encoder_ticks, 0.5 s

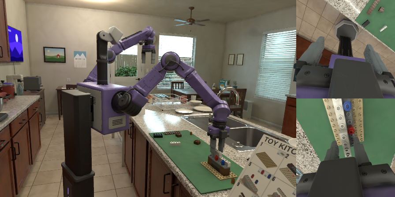R joints 148 19 -45 101 29 -52 69, 372 -571 100, 0 0 -100, -92 39 0, 36. L joints 154 -3 33 39 57 -159 95, 480 95 526, 0 0 -100, 0 -100 0, 94. Torso joints 809. Base. Camera -520 -1046 523, 65 74 -18, 75 -66 3
3732,2259,1536,3202,2378,1458,2830,36,3797,2010,2426,2488,2693,241,3132,94,809,0,0,2048

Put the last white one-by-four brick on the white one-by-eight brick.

3777,2219,1540,3233,2364,1432,2807,36,3799,2012,2426,2492,2688,246,3127,94,809,0,0,2048
